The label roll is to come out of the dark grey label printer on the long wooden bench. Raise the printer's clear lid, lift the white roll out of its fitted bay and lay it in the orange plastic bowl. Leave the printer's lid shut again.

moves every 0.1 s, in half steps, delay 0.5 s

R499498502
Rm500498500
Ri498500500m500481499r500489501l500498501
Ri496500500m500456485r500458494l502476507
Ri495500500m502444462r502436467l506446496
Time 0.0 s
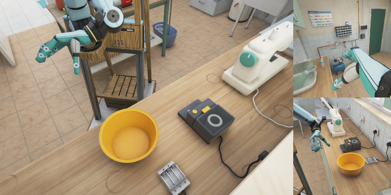C551 R428593360467559426408464513096t515488623i521606624m504606625r487607622l472604602e424518455

Rm502458456r503448447l507438468
Ri498500500m502481468r502475456l504461454
Rl502488462
Rm500498493
Ri499500500m500500495r500501495l501500494
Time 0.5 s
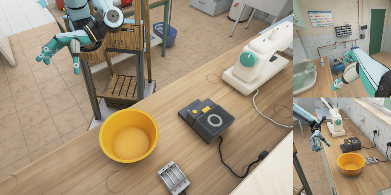C551 R428593360467559426408464513087t515488623i518605624m504574618r487579621l473590608e424518455

R511502501500498500500t500503501i500497501
R528508502503496499500t500508502i500492502m500500497l500500497
R556518502508492497500t500503501i500498501m501500500l500500499
R589530504513488495500t500508502i500492502m500500499r500500499
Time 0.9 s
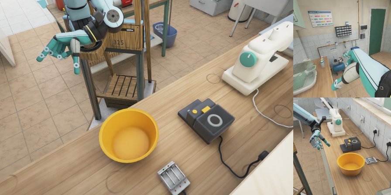C551 R428593360467559426408464513072t515488623i516605624m506543578r490539571l479539562e424518455

R614538503516484494500t500515502i500485502m500500497r500500497l500501498
R629544504516482494500t500501500i500498500m500500501r500500499l500500501
R636546503519482493500t500509501i500491501m500500499r500500499l501500500
R638548503519482493500t500492498i500507498m500500502r500500501l500499502
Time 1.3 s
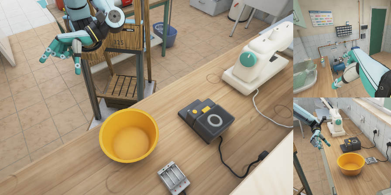C551 R432595360469560426407464511063t515493625i515599626m506543574r490540566l479539559e425518454

R640548504519482493500t500499499i500501499r500500501l500500501
R640548504519480493500t500498498i500503498l500500501
R640548504519480493500i500498499
R638548503519480493500t500503500i500496500
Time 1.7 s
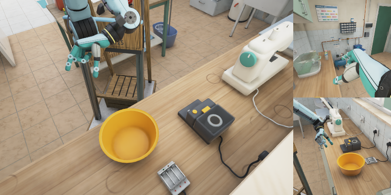C551 R448601360476566429406466501052t515501626i515592627m506543573r490540565l478539558e430519449

R638548503517480493500t500505500i500494500
R638548503518480491500t500506500i500494500
R638546503518480491500i500495500
R638546503520480492500t500504500i500495500
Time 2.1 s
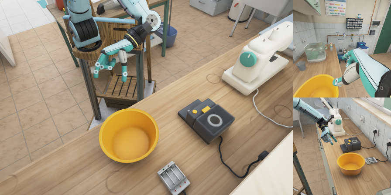C551 R473610360486575435405471487053t515500624i515592625m506543574r490540566l478539560e441524439

R638548503519480493500t500505500
R638548503519480493500
R638548503519480493500t500506500i500493500
R638548503517480493500t501514499i501485499m500500497r500500497l500500498
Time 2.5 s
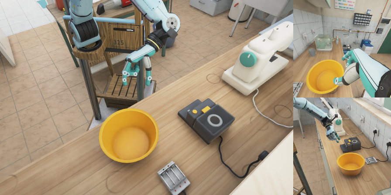C551 R493617361494580441406475476045t515505624i515586625m506543574r490540566l479539560e449529433

R638548503517480493500t499500500i500501500m500500501r501500500l501500500
R638548503517480493500t500497500m500500501r500500501e575570473
R634554502520480492500l500500501e574574475
R628564501520482492500
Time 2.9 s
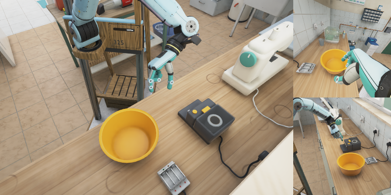C551 R515625361503586449408482464038t515510624i515582625m506543574r490540566l479539560e460536426

R615578501517482493500
R599592501514484493500
R574588502512486494500
R550574502507490494500
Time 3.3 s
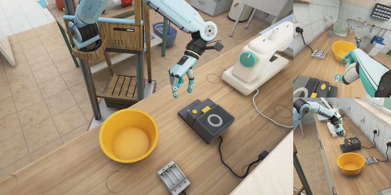C551 R540634362511591460413490452036t515512624i515581625m506543574r490540566l479539559e474550420

R529548500504494495500
hold
hold
hold
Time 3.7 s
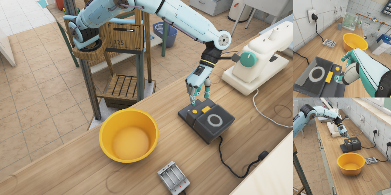C551 R557647362517594470417497444037t515511624i515582625m506543574r490540566l478539559e485563415

hold
hold
hold
hold
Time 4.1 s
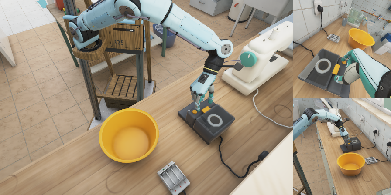C551 R561654362520594472418500442037t515511624i515582625m506543574r490540566l478539559e487568414

R496494503
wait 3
Rt500501500
R499500502i500499500
R503502499
R504504497t500502500i500498500
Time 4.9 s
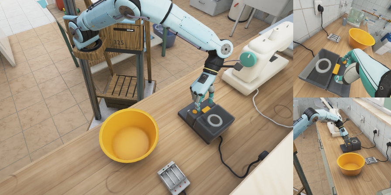C551 R561653362520594472419500442037t515511624i515582625m506543574r490540566l478539559e487567414

R504506495t500507500i500494500m500500498r500500498l501500499
R504508497500498500500t500501500i500499500m500501500r500500499l501500500
R503508499t500502500i500498500m500501500
R500510500t500499500i500501500m500500501r500500501
R499510502
R499510502
